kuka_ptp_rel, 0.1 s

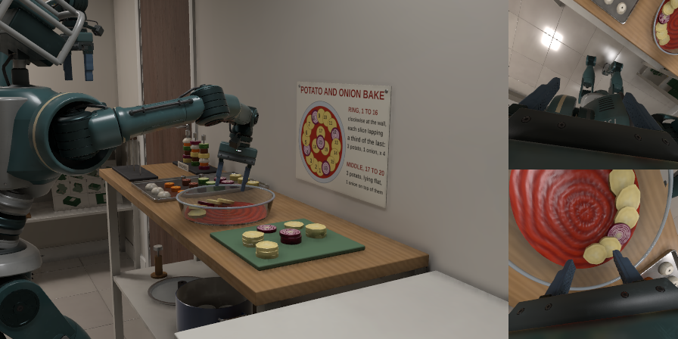R joints 102 22 -115 58 -58 86 -18, 558 -161 70, -21 11 -97, -73 65 23, 66. L joints 157 39 -101 108 -31 105 -108, 252 142 389, 0 0 -100, 0 -100 0, 110. Torso joints 377. Base. Camera -504 -1318 420, 70 69 -19, 70 -71 0

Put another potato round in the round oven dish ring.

R: PTP_REL {A1 1.46, A2 2.88, A3 -0.38, A4 2.21, A5 -1.04, A6 0.30, A7 -0.19}
